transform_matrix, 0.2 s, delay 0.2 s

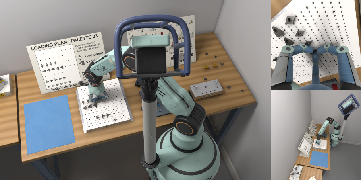R 379 356 27, 0 1 -100, 47 -88 -1, 12, tips 0 -16 132, 11 6 132, -12 6 132. Base. Camera -523 415 1409, 53 -17 -83, -31 -95 -1
matrix: 0.882 0.471 0.003 0.379 0.471 -0.882 0.012 0.356 0.008 -0.009 -1.000 0.027; gripper: 0.012; thumb: 0.000 -0.016 0.132; index: 0.011 0.006 0.132; middle: -0.012 0.006 0.132
base: 0.000 0.000 0.000

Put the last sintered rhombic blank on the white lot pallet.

matrix: 0.882 0.471 0.002 0.379 0.471 -0.882 0.011 0.356 0.008 -0.009 -1.000 0.027; gripper: 0.013; thumb: 0.000 -0.017 0.132; index: 0.012 0.007 0.132; middle: -0.013 0.007 0.132
